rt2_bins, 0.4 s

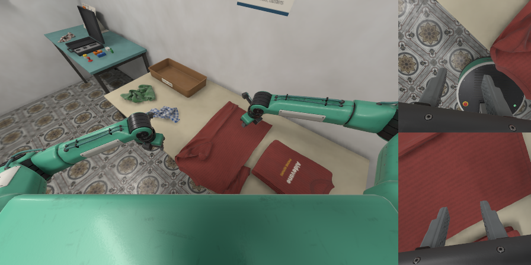R 591 -266 992, 29 -8 -95, 53 -81 23, 45. L 439 212 987, 13 3 -99, -15 -99 -5, 50. Base. Head 0 55. Camera 128 0 1560, 57 0 -82, 0 -100 0

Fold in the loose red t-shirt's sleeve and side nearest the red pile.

0 137 95 123 123 123 83 152 124 56 124 121 134 102 139 128 128 128 128 128
